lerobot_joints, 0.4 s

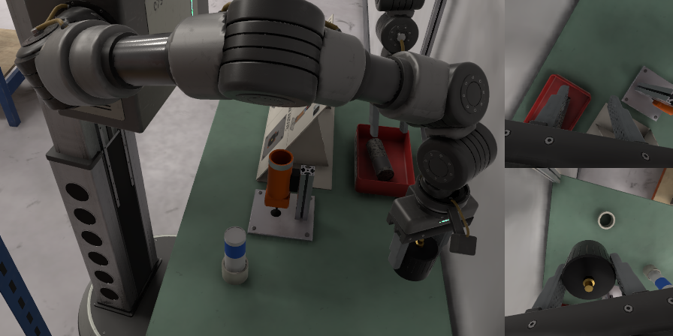R joints 117 18 -138 75 -58 34 -159, 632 -268 1074, 0 0 -100, -81 -58 0, 59. L joints 97 23 -101 98 -66 0 -77, 565 102 1017, 16 -23 -96, -88 -47 -3, 56. Torso joints 801. Base. Camera 514 -793 1704, -19 69 -70, 96 29 2
{"right_j1.pos": 116.8, "right_j2.pos": 17.8, "right_j3.pos": -137.7, "right_j4.pos": 75.3, "right_j5.pos": -57.8, "right_j6.pos": 34.1, "right_j7.pos": -159.2, "right_grip.pos": 54, "left_j1.pos": 96.9, "left_j2.pos": 22.8, "left_j3.pos": -100.6, "left_j4.pos": 98.0, "left_j5.pos": -66.3, "left_j6.pos": -0.4, "left_j7.pos": -76.8, "left_grip.pos": 51, "t1.pos": 801.0, "forward.pos": 0.0, "left.pos": 0.0, "turn_left.pos": 0.0}

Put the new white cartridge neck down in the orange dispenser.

{"right_j1.pos": 116.8, "right_j2.pos": 17.8, "right_j3.pos": -137.7, "right_j4.pos": 75.3, "right_j5.pos": -57.8, "right_j6.pos": 34.0, "right_j7.pos": -159.1, "right_grip.pos": 45, "left_j1.pos": 94.9, "left_j2.pos": 22.1, "left_j3.pos": -93.5, "left_j4.pos": 112.3, "left_j5.pos": -59.2, "left_j6.pos": -16.0, "left_j7.pos": -60.2, "left_grip.pos": 51, "t1.pos": 801.5, "forward.pos": 0.1, "left.pos": 0.0, "turn_left.pos": 0.0}
